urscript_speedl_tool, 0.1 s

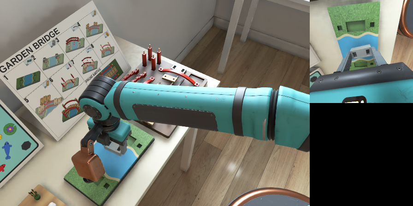R -128 705 393, 0 100 -1, 89 -1 -45, 58. Camera 786, -1 79 62, 100 1 0

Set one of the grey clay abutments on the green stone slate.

speedl(in_tool([-0.178, -0.030, 0.014, -0.02, 0.02, 0.33]), a=5)
rq_move(148)
